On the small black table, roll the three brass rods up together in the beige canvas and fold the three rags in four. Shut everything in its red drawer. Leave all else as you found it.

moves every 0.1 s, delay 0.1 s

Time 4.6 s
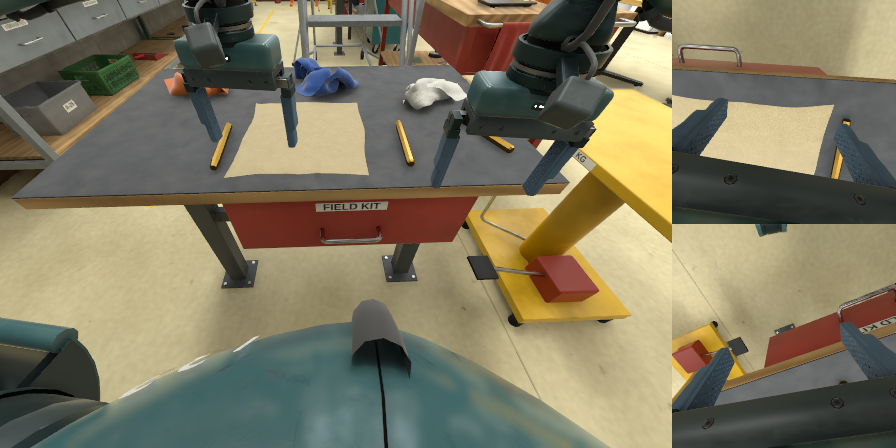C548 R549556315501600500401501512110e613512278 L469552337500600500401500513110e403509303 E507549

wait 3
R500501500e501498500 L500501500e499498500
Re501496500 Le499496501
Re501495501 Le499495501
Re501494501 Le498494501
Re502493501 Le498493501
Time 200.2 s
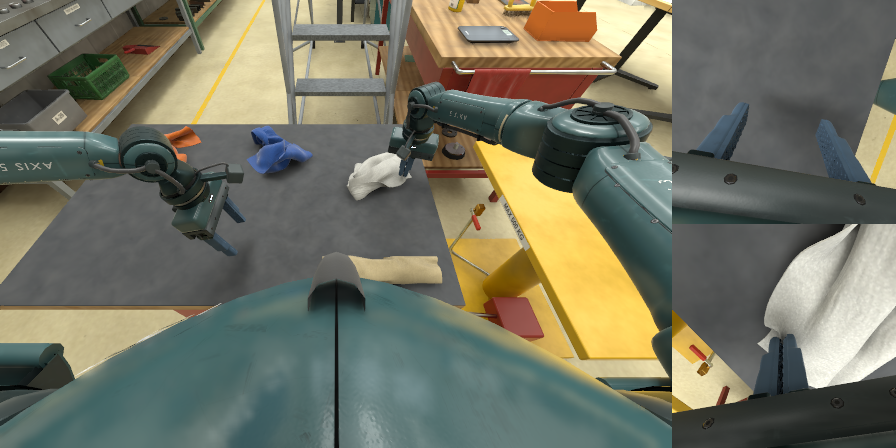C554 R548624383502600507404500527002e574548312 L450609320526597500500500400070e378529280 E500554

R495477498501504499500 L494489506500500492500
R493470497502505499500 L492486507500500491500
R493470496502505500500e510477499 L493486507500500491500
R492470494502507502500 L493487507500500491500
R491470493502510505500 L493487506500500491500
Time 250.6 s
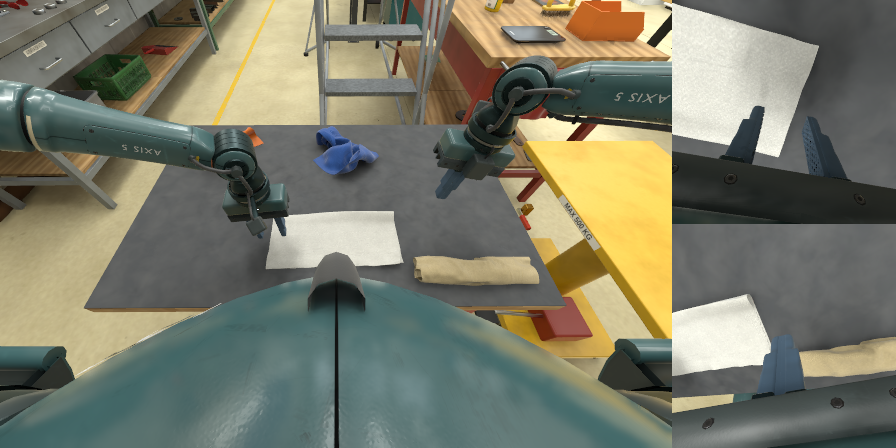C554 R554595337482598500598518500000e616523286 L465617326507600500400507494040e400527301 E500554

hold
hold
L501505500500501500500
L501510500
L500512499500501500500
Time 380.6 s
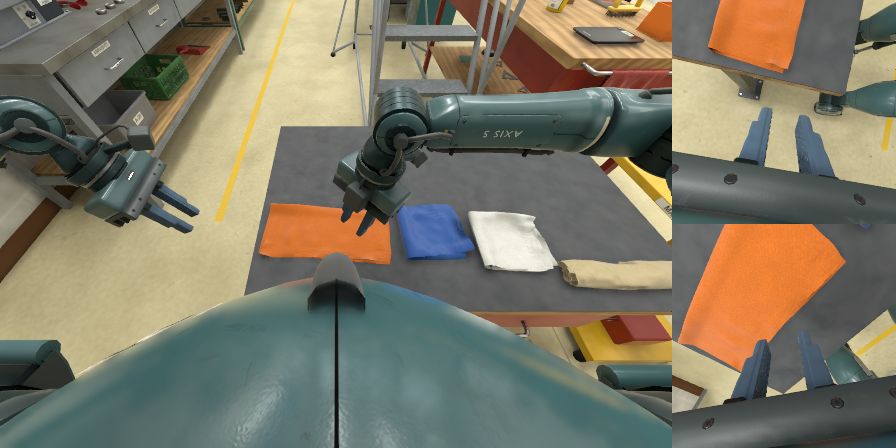C554 R506598320482598500575514436034e589538308 L434590316547588501500502400026e367533253 E500554

R472501512501488495500 L477489502499500500500
R472501513502488496500 L477489502499500500500
R473502512502487496500 L478489502499500500500
R472506511502487496500 L484492502499500501500
R471511510501488495503 L490495502
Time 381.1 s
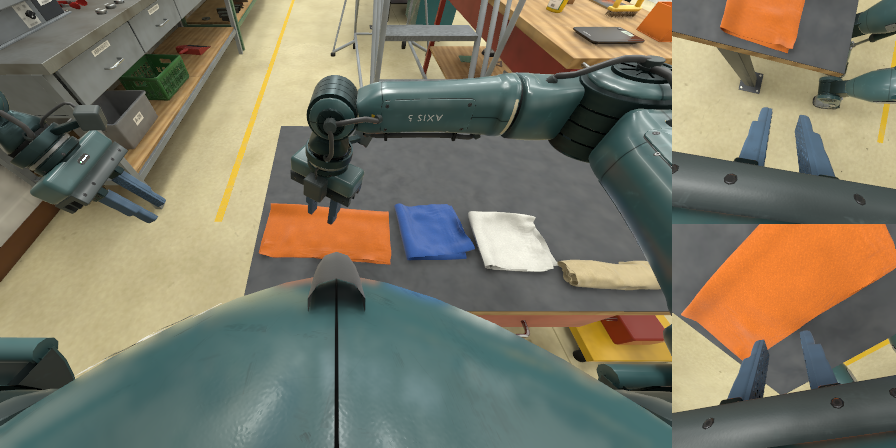C554 R491599327491600499589508456034e569537314 L422584318547588500500500400026e366534249 E500554

R469513509501488495500 L492496503500500502500
R469513508501488495500 L492497503
R470513508501488495500 L493497502500500501500
R470513509500488496500 L493496501500500501500
R471513509500488496500 L493496502
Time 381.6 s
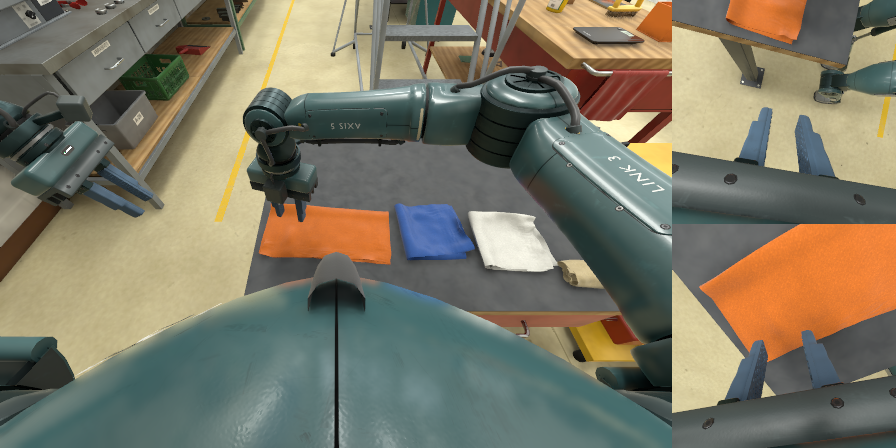C554 R476605331500600499597499475037e550540315 L419582319545589500500500400026e366533249 E500554

R472514508501489496500 L492496502500500501500
R478515506501492497500 L492496502500500502500
R485517504501495498500 L492496502
R488519503501496499500 L493496502500500501500
R489517503500496500500 L493497502500500501500
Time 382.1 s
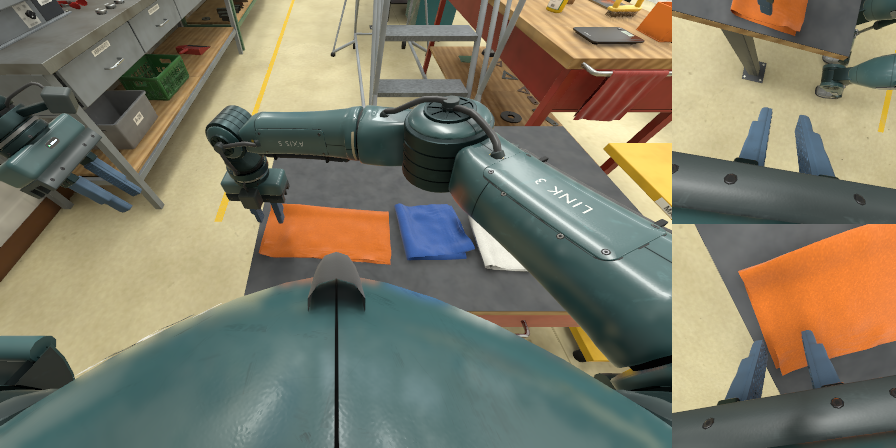C554 R464614335507600499599493491037e530544310 L414580320543590500500500400026e366533249 E500554

R494510502500498500500 L496498501
hold
R500500500
hold
R500501500
R500505500
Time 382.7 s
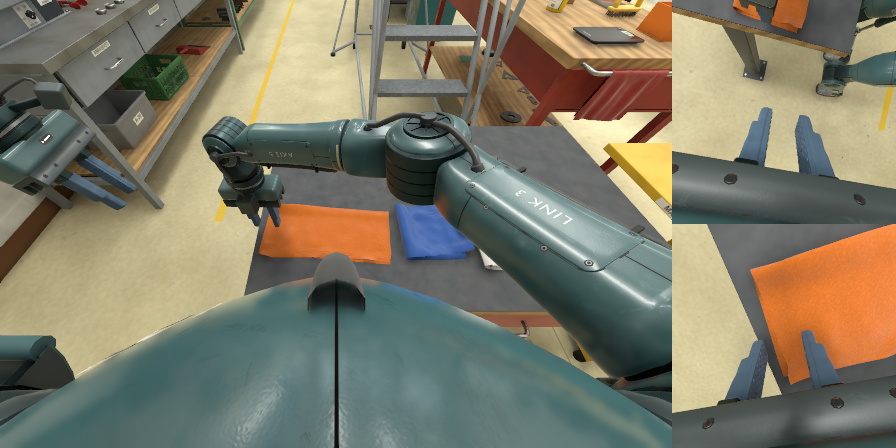C554 R461617335507600500600493493037e525547307 L413579320542591500500500400026e366533249 E500554

R500510500
R499511500
R498511500
R499508500
R500506500
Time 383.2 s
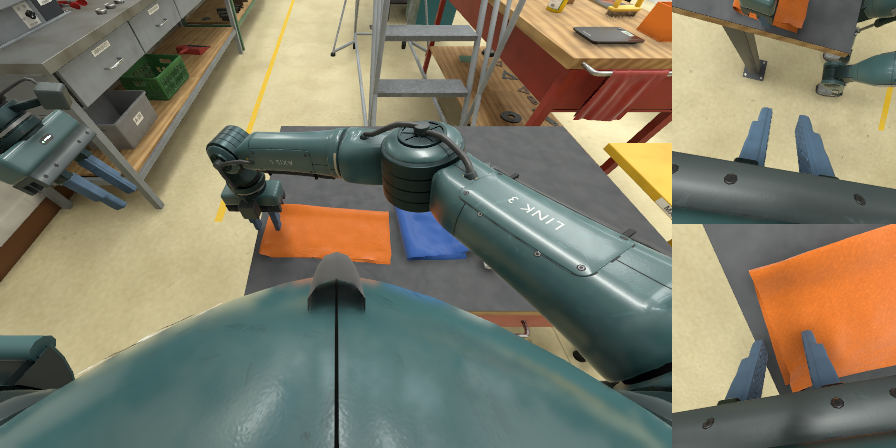C554 R461622335507600500600493493037e524550306 L413579320542591500500500400026e366533249 E500554

R500504500
R500504500
hold
hold
R500501500
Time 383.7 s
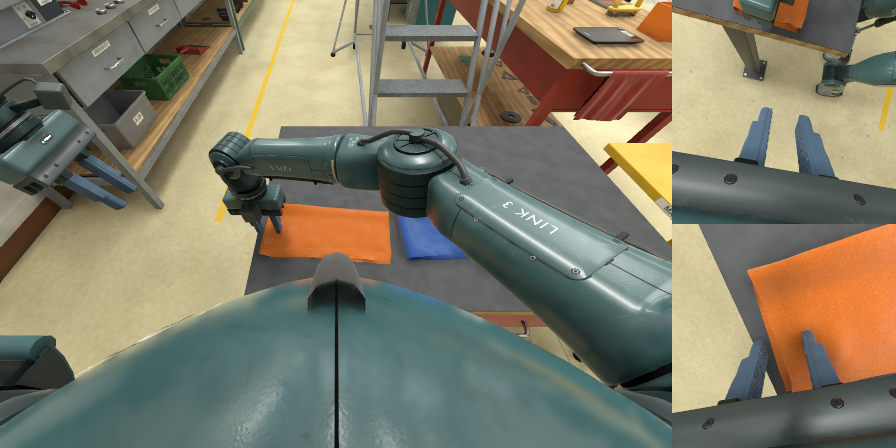C554 R461624335507600500600493494037e524551306 L413579320542591500500500400026e366533249 E500554

R500502500500500500495
R501502500
R503501500500500499493
R504501500
R503501500500500500493
R503501500
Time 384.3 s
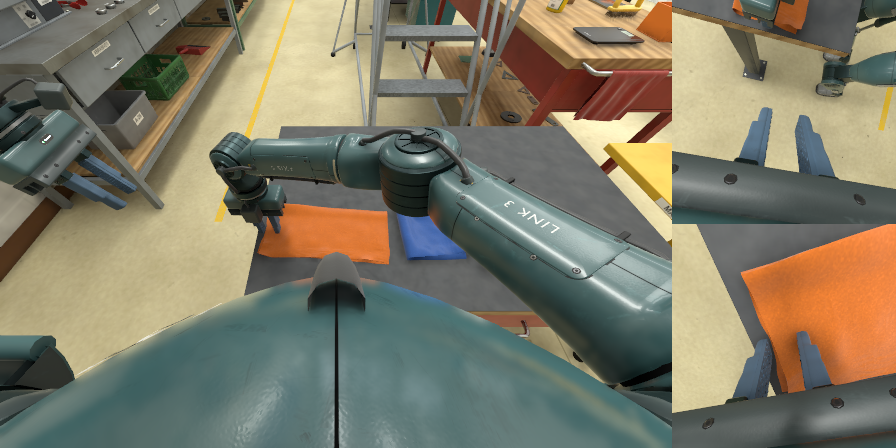C554 R462624335507600500600493494027e524551306 L413579320542591500500500400026e366533249 E500554

R503501500499500500496
R503501500
R503501500500500500494
R503501500
R503502500500500500494
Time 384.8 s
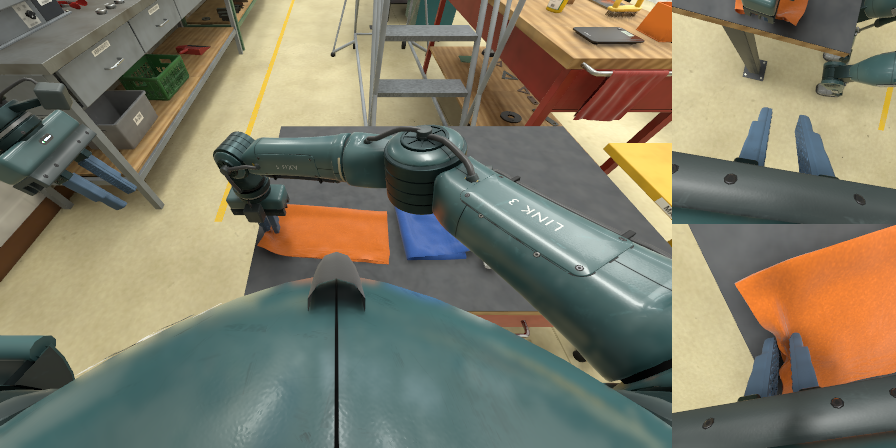C554 R463624335507600500600493494012e526551307 L413579320542591500500500400026e366533249 E500554

R503502500500500500494
R503502500
hold
R502501499
hold
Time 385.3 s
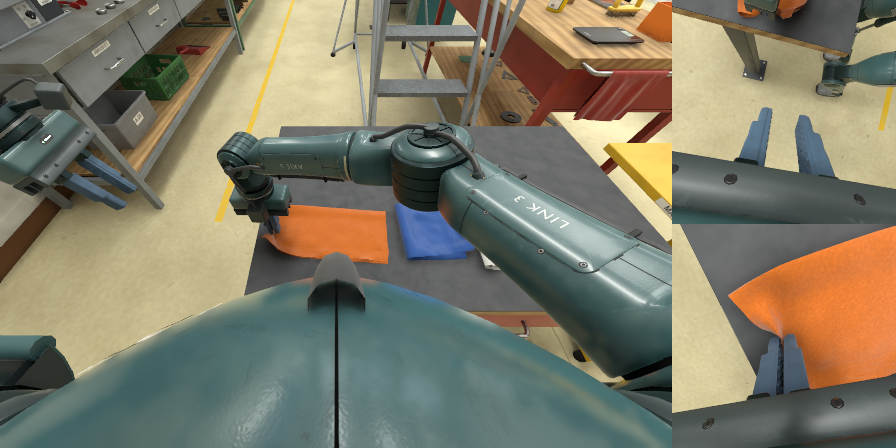C554 R464624335507600500600493494003e528551308 L413579320542591500500500400026e366533249 E500554

hold
hold
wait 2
R502495500500500501500
R504488500500500502500
R504485500500500503500 L500500500
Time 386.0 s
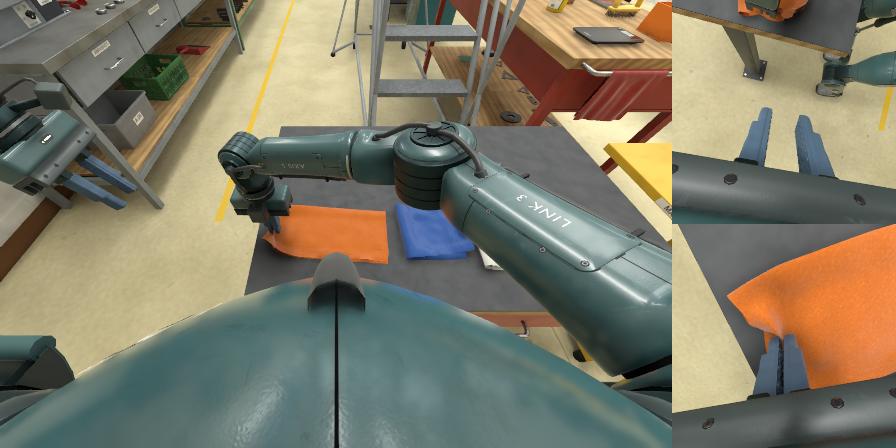C554 R465623335506600500600494494003e531549309 L413579320542591500500500400026e366533249 E500554

R504484500500500503500
R503484500500500503500
R504485500500500503500
R507485500500500503500
R510485499499500504500
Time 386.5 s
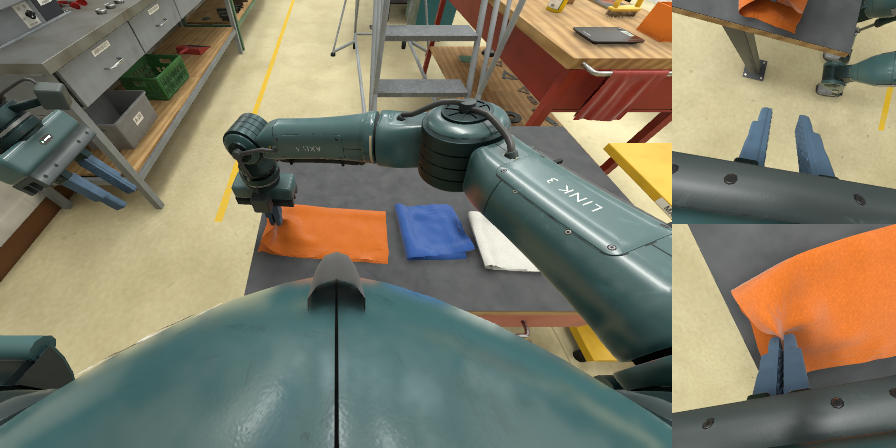C554 R468614335500600500600500494003e539545312 L413579320542591500500500400026e366533249 E500554

R511485499499500504500
R511485500500500504500
R511485499500500504500
R511487499500500503500
R507492500500500502500
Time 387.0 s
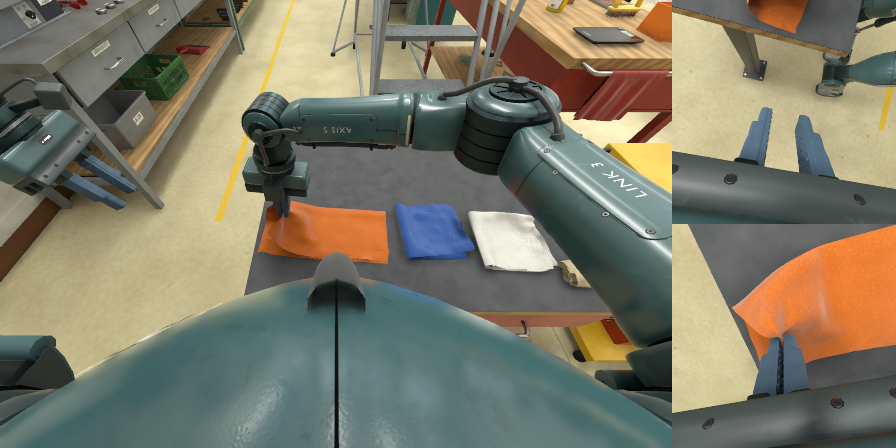C554 R473607334493600500600507494003e548542314 L413579320542591500500500400026e366533249 E500554

hold
hold
hold
hold
R495507500500500498500
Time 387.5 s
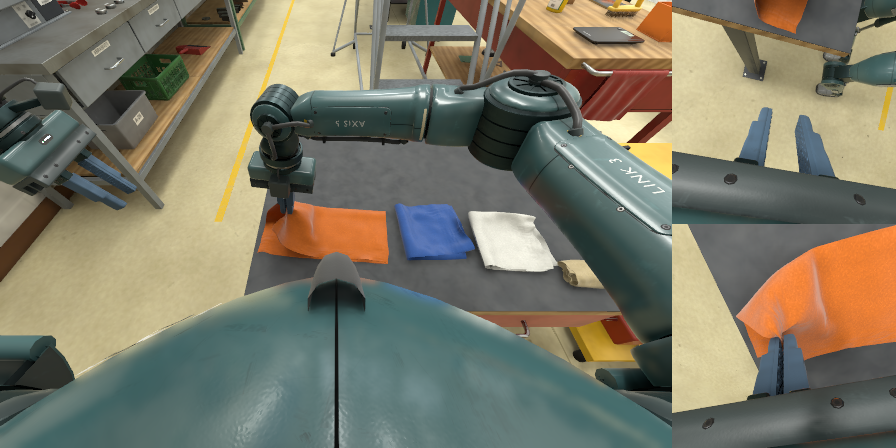C554 R475605334491600500599509494003e551541315 L413579320542591500500500400026e366533249 E500554

R490513501500500497500
R487515501500500496500
R487514501500500496500
R488514500500500496500
R489514500500500496500
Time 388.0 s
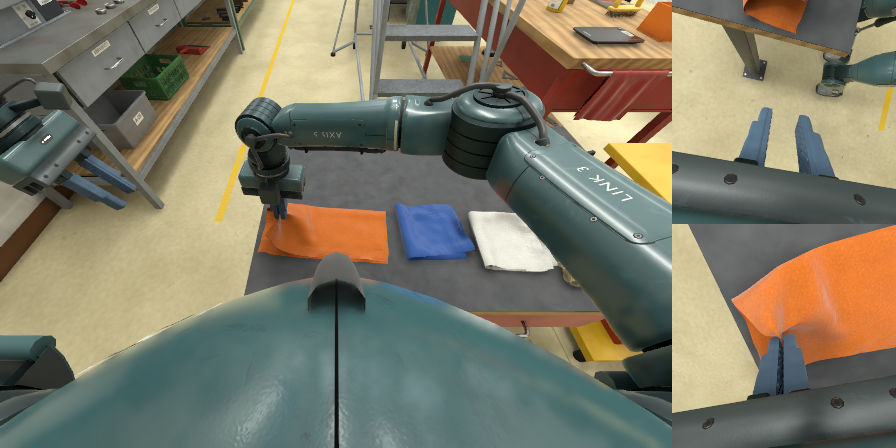C554 R470611335497600499600503494003e542543313 L413579320542591500500500400026e366533249 E500554

R490513501500500497500
R493513501500500497500
R494512500501500497500
R494511500501500497500
R494511501500500497500
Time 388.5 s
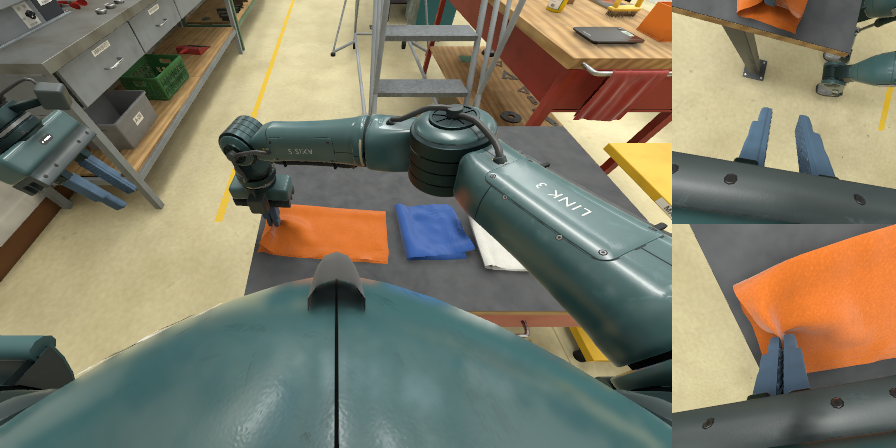C554 R465618335504600500600496494003e532547310 L413579320542591500500500400026e366533249 E500554

R494511501500500498507
R495507500500500499500
R496503500500500499516
R496501500
R496501500500500500509
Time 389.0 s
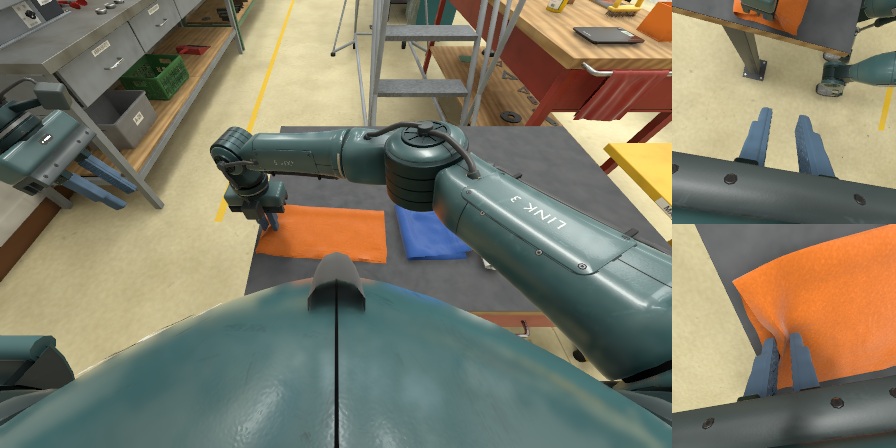C554 R462622335507600499600493494018e525550306 L413579320542591500500500400026e366533249 E500554

R497500500
R498499500500500500508
R499499500
R499499500
hold
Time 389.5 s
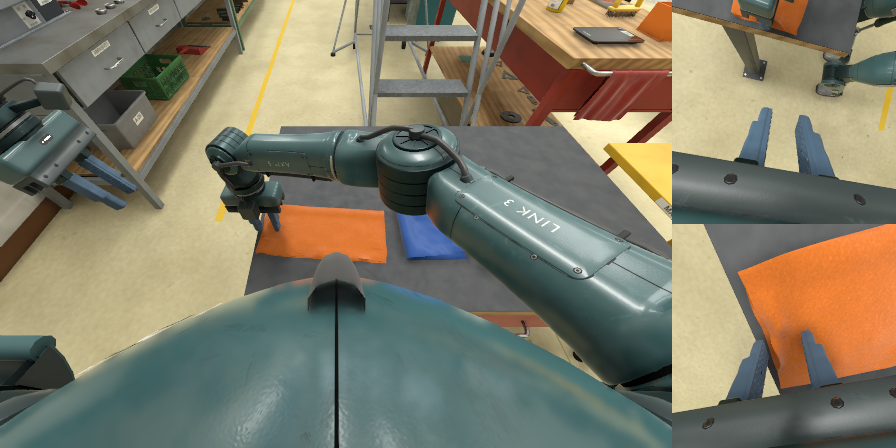C554 R461622335508600499600492494035e523550306 L413579320542591500500500400026e366533249 E500554

hold
hold
R500501501500499501504
R501501502500498501508
R502502502500498501500
R501502501500499501500
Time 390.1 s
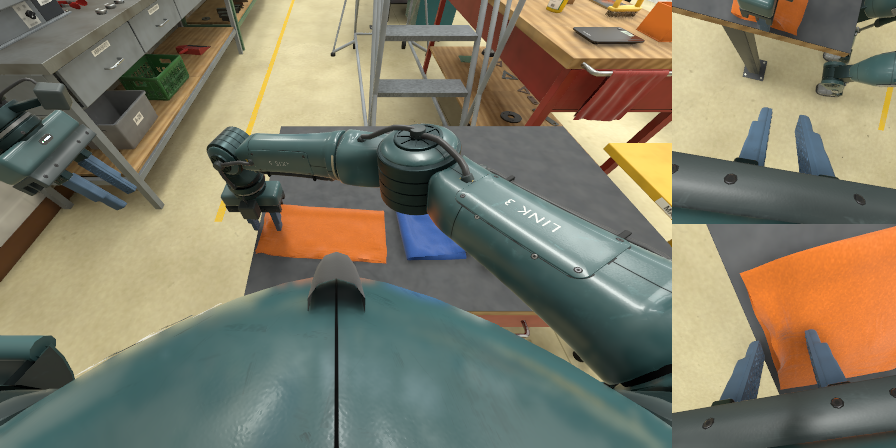C554 R461622336506600499600494496043e524550306 L413579320542591500500500400026e366533249 E500554

R500503501500499501500
R500503500
R500503500
R500503500
R500504500
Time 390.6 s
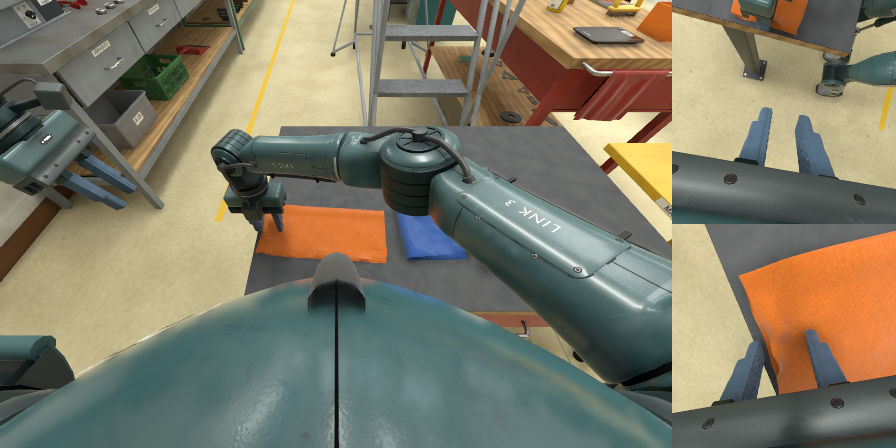C554 R461624336505600499600495497043e524551306 L413579320542591500500500400026e366533249 E500554

R500504500
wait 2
R501503500500500499496
R502503500500500499493
R503503500
R504503500500500499489
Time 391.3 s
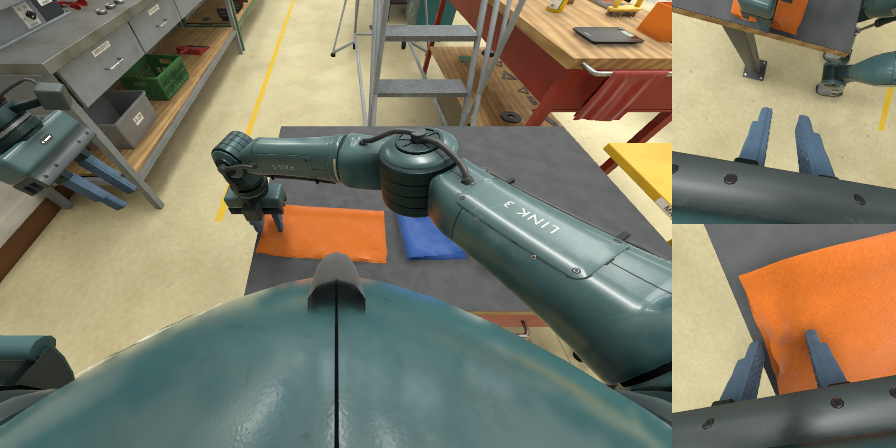C554 R461624336505600500600495497044e525551306 L413579320542591500500500400026e366533249 E500554

R505503500
R506503500499501498489
hold
R504503500500500498495
R505503500
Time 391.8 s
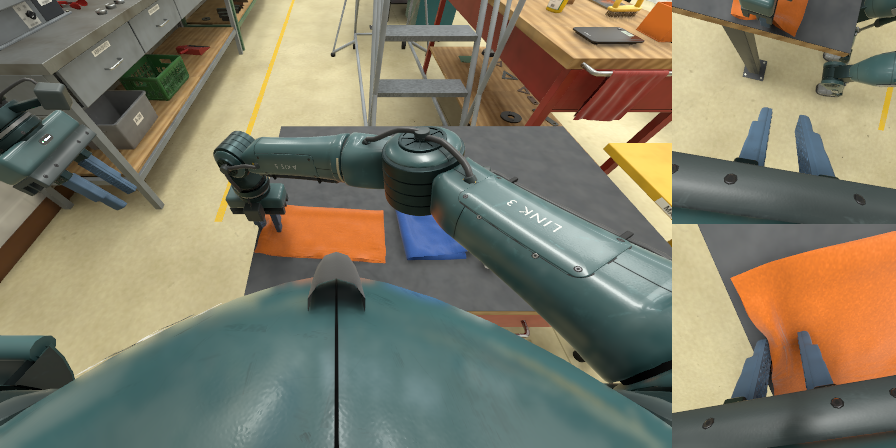C554 R462624336506600500600494496025e525551306 L413579320542591500500500400026e366533249 E500554

R505503500500500498497
R505503500
R505503500499500498500
hold
hold
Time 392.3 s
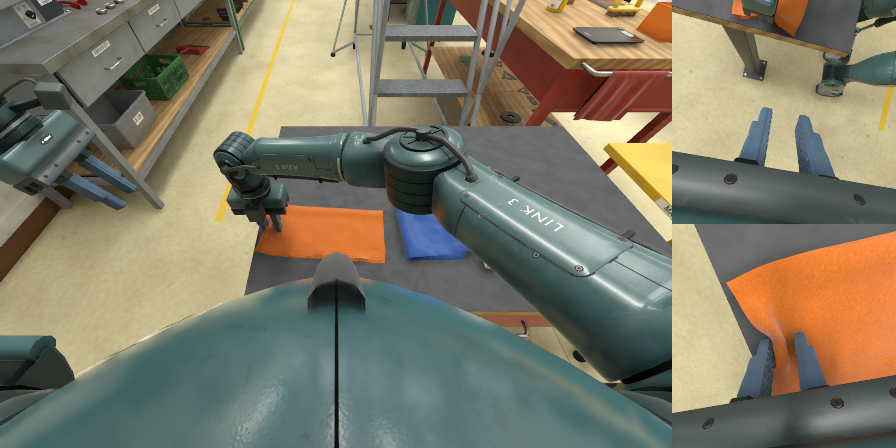C554 R463624336507600500600493497022e526551307 L413579320542591500500500400026e366533249 E500554

R503503500500501498500
hold
hold
R504503500499500498496
R505503500499500498491
R505503500
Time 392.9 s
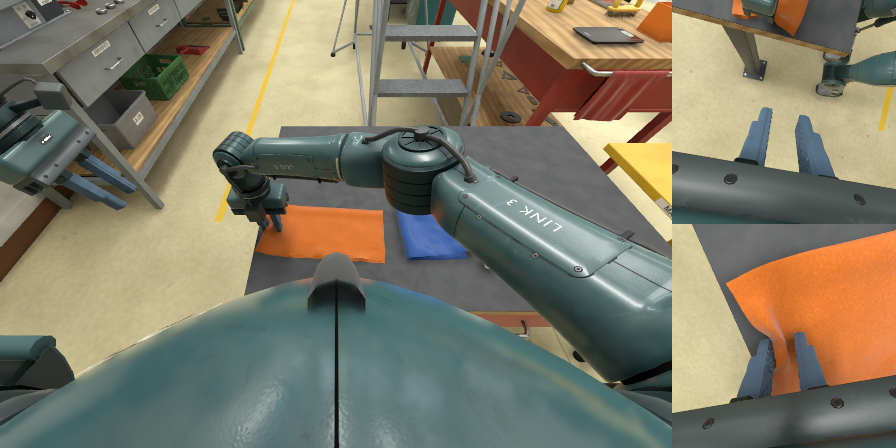C554 R463624336508600500600492497017e525551306 L413579320542591500500500400026e366533249 E500554

R505503501
R505503501500500498500
R505503501500500498493
R506502501500501498493
R505502500500501498495
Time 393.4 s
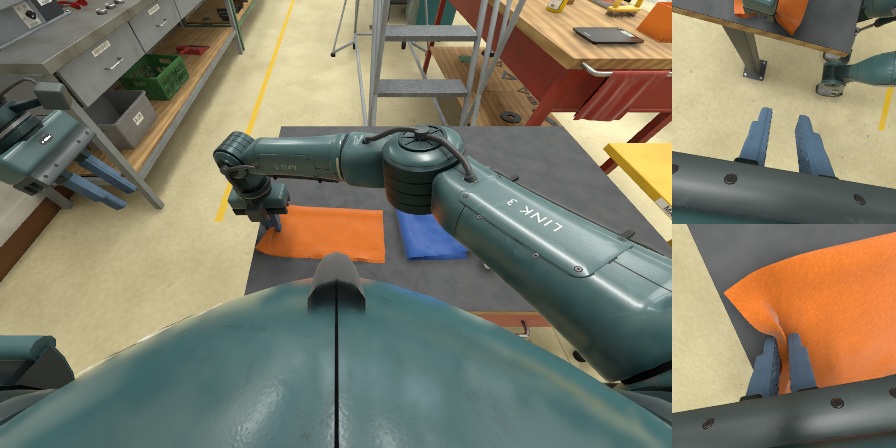C554 R464624336510600500599490497010e525551306 L413579320542591500500500400026e366533249 E500554

R504502500500500499495
R504502500500500499500
hold
hold
hold
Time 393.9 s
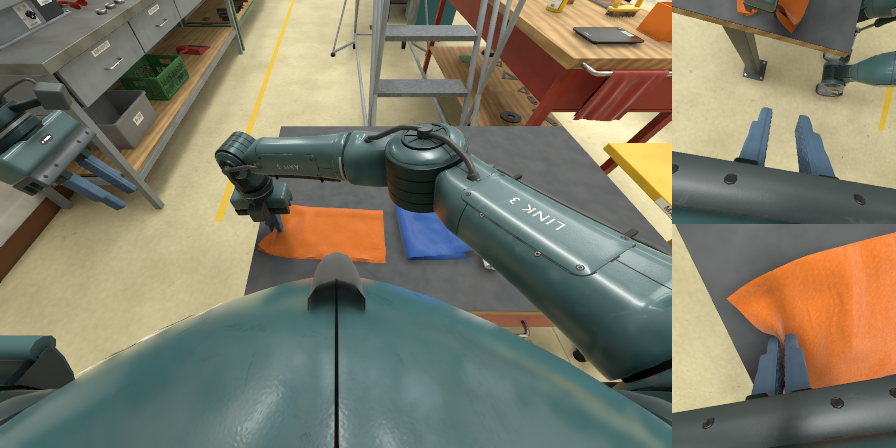C554 R466624336511599500599489497004e526550307 L413579320542591500500500400026e366533249 E500554

R501502500499500500490
hold
hold
R502496500500501501500
R504490500500501503500
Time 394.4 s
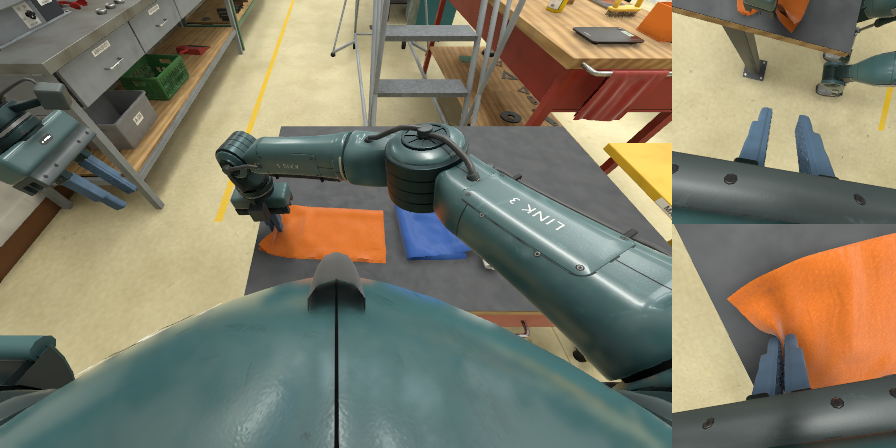C554 R466624336511599500599489496004e527550307 L413579320542591500500500400026e366533249 E500554

R504485500500501505500
R504485500500501505500
R504484500500501504500
R504485500500501504500
R507485500500500504500
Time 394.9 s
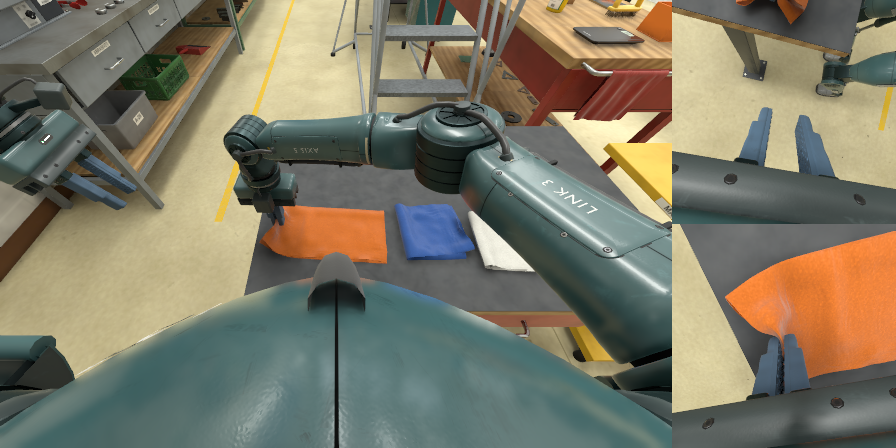C554 R468615336503600500600497494004e536545311 L413579320542591500500500400026e366533249 E500554

R510486499500500505500
R511486499500500505500
R512486500499500504500
R511487499499500504500
R511488499500500504500
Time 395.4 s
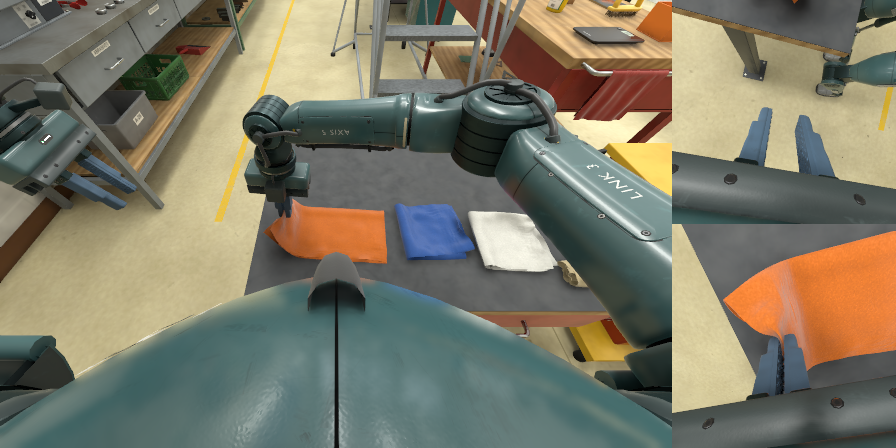C554 R474609335495600500600505495004e546542314 L413579320542591500500500400026e366533249 E500554

R507492500500500503500
hold
hold
hold
hold
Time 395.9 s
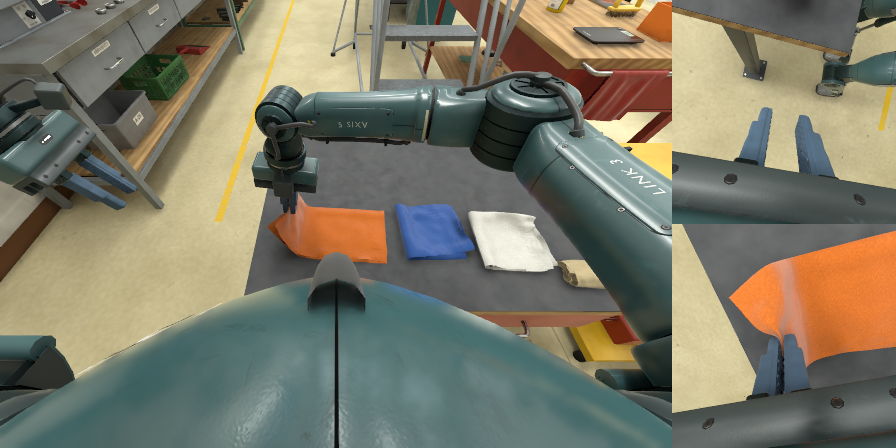C554 R476606335492600499600508495004e552541315 L413579320542591500500500400026e366533249 E500554

hold
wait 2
R501499500500500501500
R508495499501500504500
R516491498501501508500
R521489498501501511500
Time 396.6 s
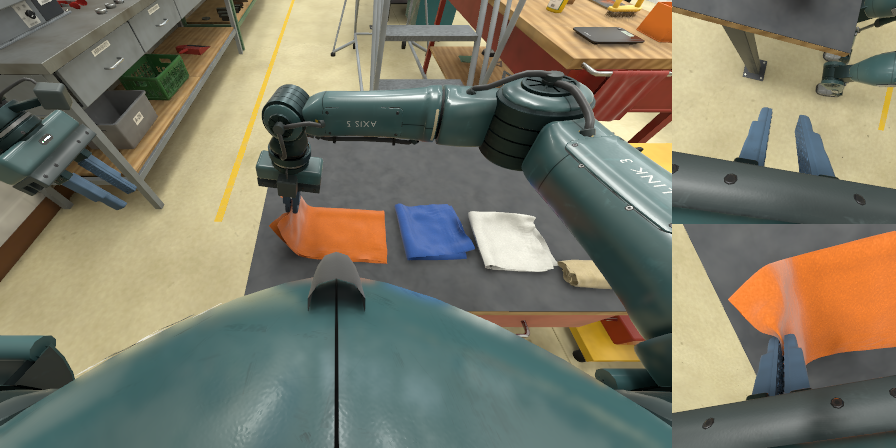C554 R478604335488599501599512495004e555541315 L413579320542591500500500400026e366533249 E500554

R521490497500501511500
R522492497500501513500
R523495498501501516500
R525496498501500518500
R525498498501500517500
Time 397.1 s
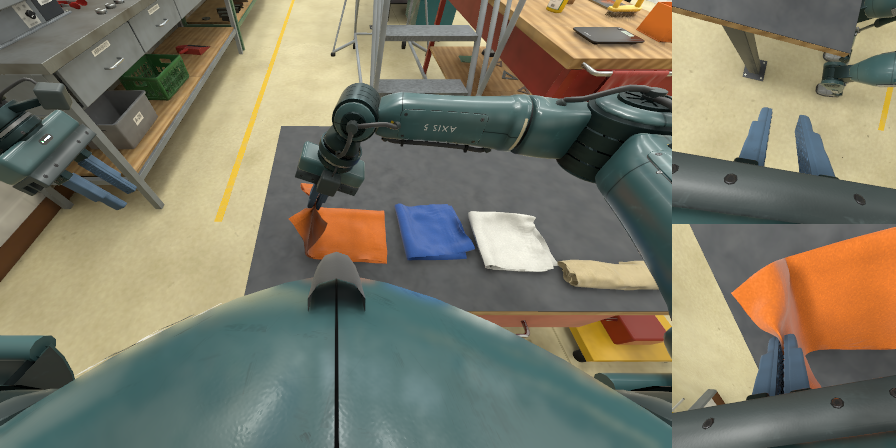C554 R490600334463593502593537493004e579544311 L413579320542591500500500400026e366533249 E500554

R523502498501501516500
R521506498501501516500
R520508498501500517500
R520508499501500517500
R520508499501501516500
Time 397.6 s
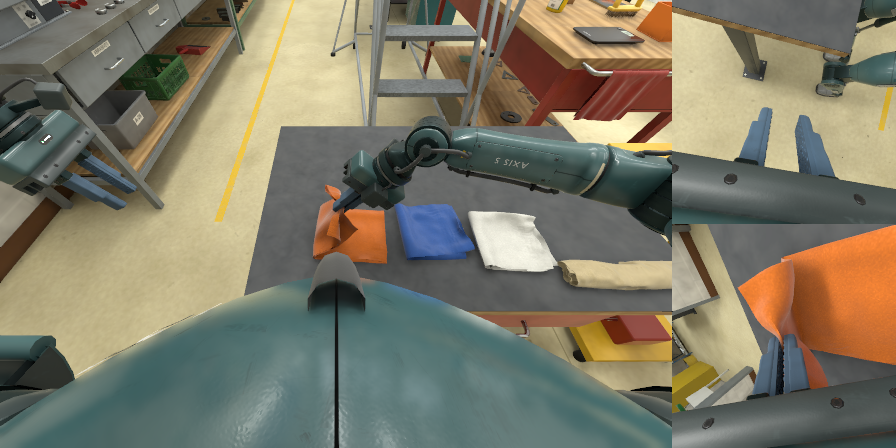C554 R502602332436577504577564494003e602553298 L413579320542591500500500400026e366533249 E500554

R519508498502501516500e524514472
R515506499502501516500
R512504500501500516500
R511503499501500515500
R510503499502500515500
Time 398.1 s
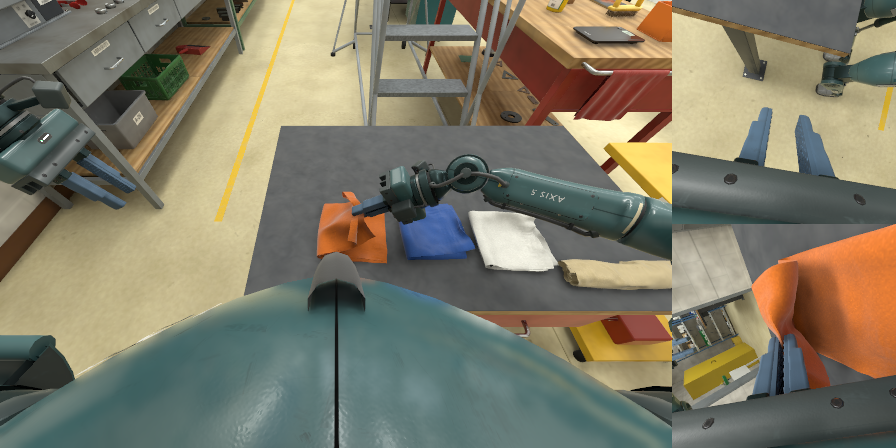C554 R511605331415552506552585495003e615563281 L413579320542591500500500400026e366533249 E500554

R510503500502500515500
R510504500501500514500
R509508499500500504500
R508511499500500493500
R508513499499500487500
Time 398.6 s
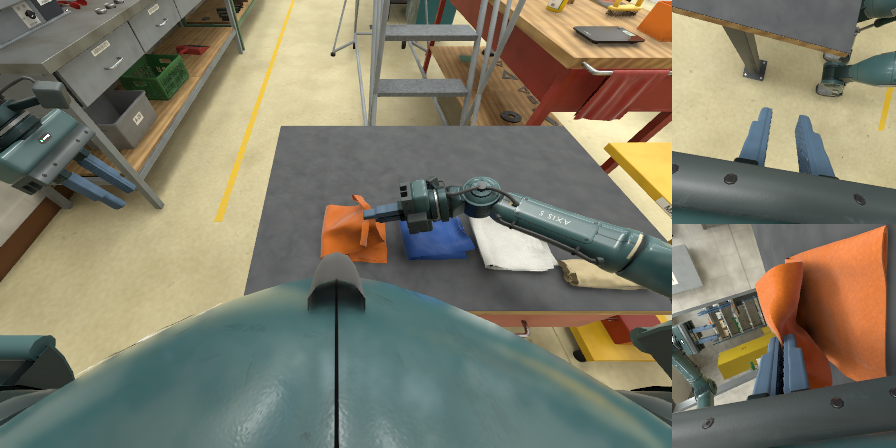C554 R516609331409542507542591496003e617569274 L413579320542591500500500400026e366533249 E500554

R508514499499500486500
R504512499499500487500
R501511500499500488500
R499510500499500489500
R498510500499500489500
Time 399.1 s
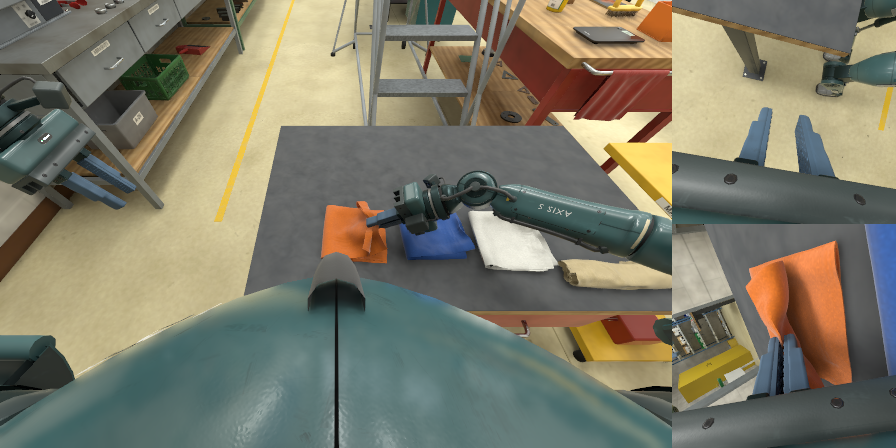C554 R518615331422562506562579495003e616563280 L413579320542591500500500400026e366533249 E500554

R499510500499500489500
R499509500499500490500
R499505500499500493500
hold
R500500500
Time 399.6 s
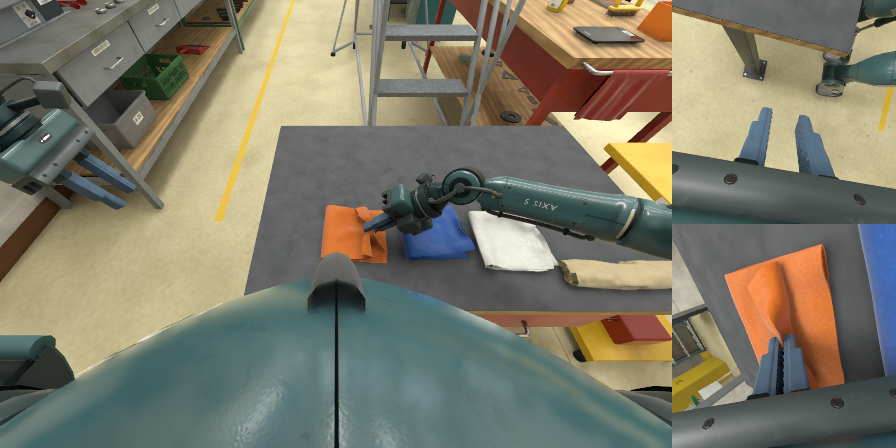C554 R518619331431572506572569494003e614561284 L413579320542591500500500400026e366533249 E500554

hold
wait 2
R501500499499499495510
R501500499499499489519
R501500500499500486500
R502500500499500485509
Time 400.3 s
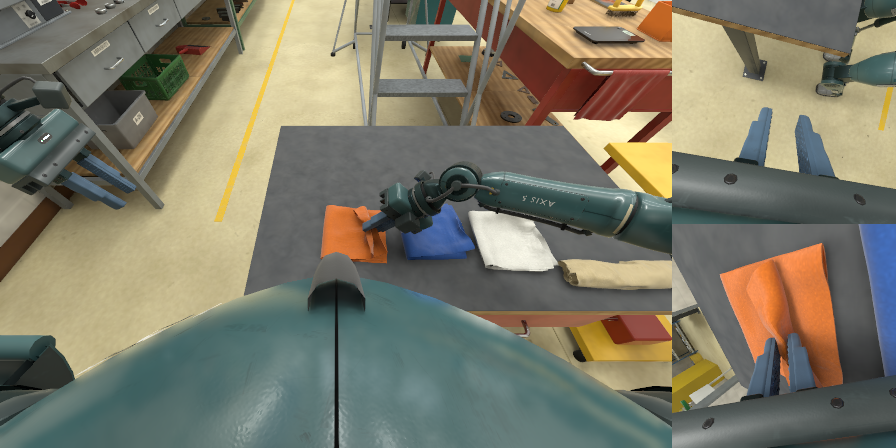C554 R518619331437577504577563494015e613559287 L413579320542591500500500400026e366533249 E500554

R503501499499500484500
R505501499498500483500
R506502499498500483500e484487518
R507502499499500483500
R508502499499500484500
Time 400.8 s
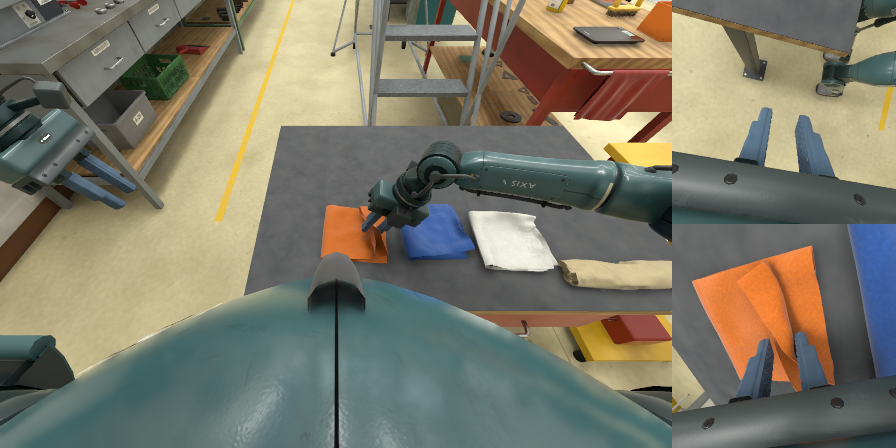C554 R520619331463593503592537492024e606553295 L413579320542591500500500400026e366533249 E500554

R509502499498499485503
R510502499498499486500
R510502499499500487500
R509502499500500491500
R509501499500500496500
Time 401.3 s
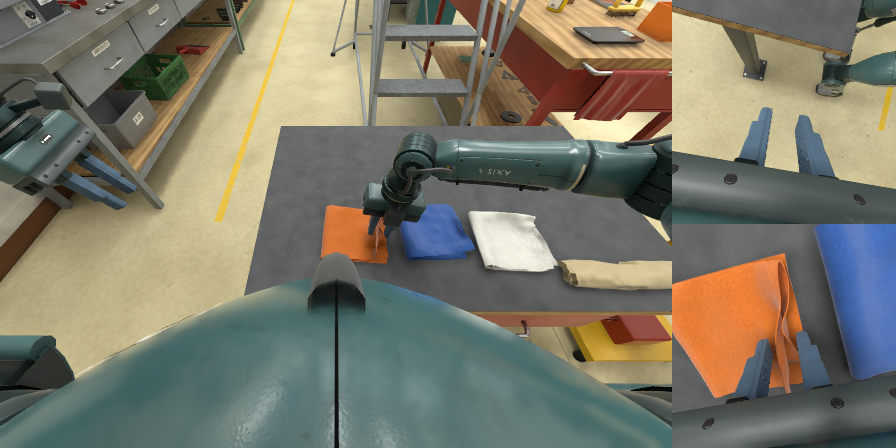C554 R525621330489599501599511492027e599549302 L413579320542591500500500400026e366533249 E500554

R509500499499500498500
R509499499499500498500
R506494499
R503488499
R502484500
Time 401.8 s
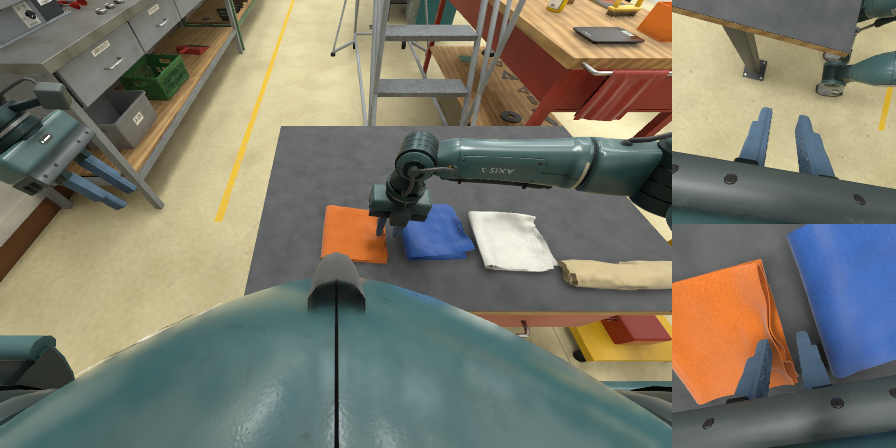C554 R530620330495600500600505492027e600548301 L413579320542591500500500400026e366533249 E500554

R502483500
R501482500
R500479500
R500477500
R500479500
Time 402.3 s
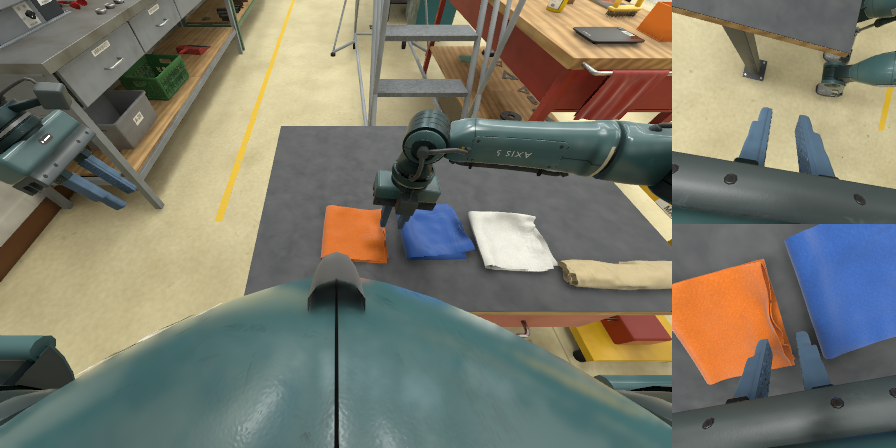C554 R531610330495600500600505492027e602544301 L413579320542591500500500400026e366533249 E500554

R500487500
hold
hold
hold
B498498498
R500500500 B494494494
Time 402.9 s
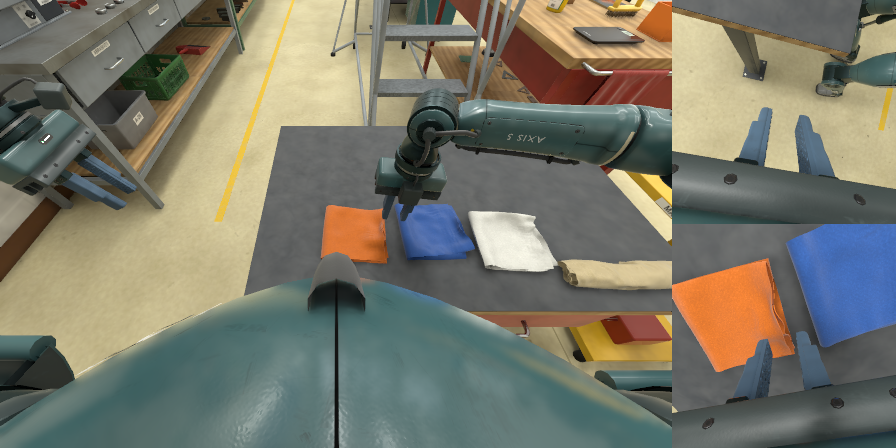C554 R531604330495600500600505492027e602541301 L413579320542591500500500400026e366533249 E500554

B487488487
B480483479
B474477473
B469473468
B464469464
